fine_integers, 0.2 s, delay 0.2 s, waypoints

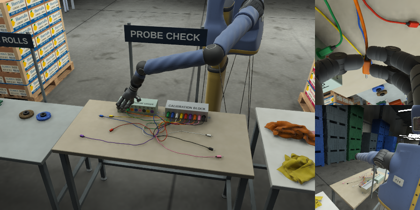R -625 -855 96, -41 -13 -90, -22 -95 24, 5, tips 0 -17 159, 15 7 161, -15 14 160. Base. Camera 159 -2228 1123, -30 79 -54, 93 36 0
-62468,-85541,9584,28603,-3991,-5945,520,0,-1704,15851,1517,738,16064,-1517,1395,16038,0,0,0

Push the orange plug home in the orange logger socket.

-60348,-84833,9004,27199,-7789,-5579,0,0,-1346,15683,1517,462,15884,-1517,1072,15894,35,-9,-3
